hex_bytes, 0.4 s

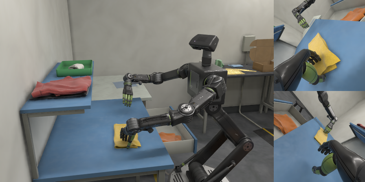R -75 670 1702, -16 96 -23, 18 -20 -96, 57, tips 15 11 125, 21 83 125, 4 83 125, -13 83 121, -28 86 109. L -62 735 1238, -22 97 11, 7 13 -99, 51, tips 15 -15 124, 21 -79 125, 4 -82 125, -13 -78 121, -28 -80 110. Base. Camera 1574, 0 31 95, 100 1 0

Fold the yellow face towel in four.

8008008008008008006858008008008008008008008008008008008008008008007FB7C480184080080CFFF8266697647FB91A7BC8008CF7DB80087480180086C800800800800
